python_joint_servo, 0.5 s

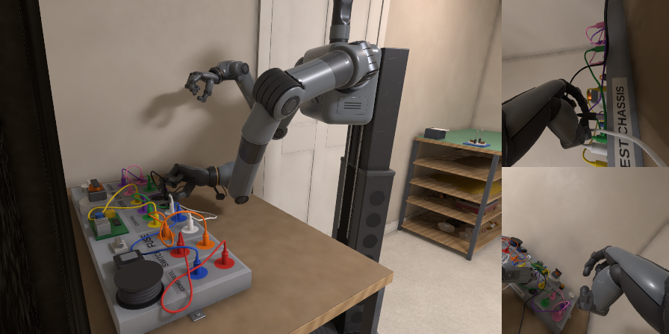R joints 13 24 -5 138 48 -70 -3, 530 -103 335, 38 40 -83, 61 57 55, 9, tips 17 29 108, 26 64 109, 6 44 75, -13 40 67. L joints 68 43 -124 91 -23 -90 94, 615 196 82, 69 63 -36, -72 51 -48, 1, tips 15 -33 107, 25 -56 109, 6 -45 63, -14 -43 56. Torso joints 752. Base. Camera 498 1038 408, -15 -95 -28, -99 15 4
right.servo_j([0.221, 0.422, -0.083, 2.400, 0.842, -1.230, -0.046])
right.gripper.move(0.009)
right.move_thumb(0.017, 0.029, 0.108)
right.move_index(0.026, 0.064, 0.109)
right.move_middle(0.006, 0.044, 0.075)
right.move_ring(-0.013, 0.040, 0.067)
left.servo_j([1.193, 0.753, -2.171, 1.596, -0.398, -1.566, 1.645])
left.gripper.move(0.001)
left.move_thumb(0.015, -0.033, 0.107)
left.move_index(0.025, -0.056, 0.109)
left.move_middle(0.006, -0.045, 0.063)
left.move_ring(-0.014, -0.043, 0.056)
torso.move(0.752)
base.move(0.000, 0.000, 0.000)

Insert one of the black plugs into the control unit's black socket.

right.servo_j([0.223, 0.423, -0.081, 2.399, 0.844, -1.231, -0.046])
right.move_index(0.025, 0.064, 0.109)
left.servo_j([1.201, 0.826, -2.120, 1.669, -0.330, -1.419, 1.719])
left.gripper.move(0.000)
left.move_thumb(0.019, -0.049, 0.100)
left.move_index(0.024, -0.042, 0.100)
left.move_middle(0.006, -0.045, 0.064)
left.move_ring(-0.013, -0.043, 0.056)
